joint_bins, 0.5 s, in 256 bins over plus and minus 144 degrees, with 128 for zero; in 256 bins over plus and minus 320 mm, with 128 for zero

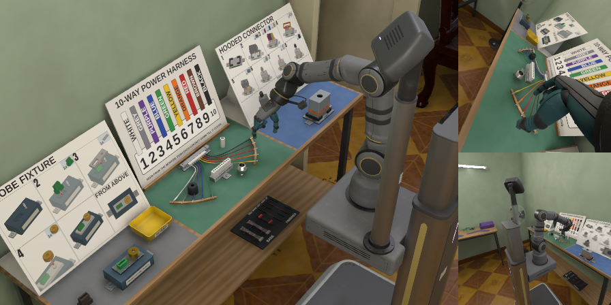R joints -12 -1 -18 119 43 54 -91, 419 65 92, 0 -1 -100, 48 87 -1, 39, tips 13 4 105, 13 75 105, 5 37 62. Torso joints 416. Base. Camera -548 1381 1372, 50 -58 -64, -77 -63 -2

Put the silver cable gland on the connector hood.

123 137 135 122 131 128 123 123 128 128 128 128 128 128 128 128 128 128 128 128 128
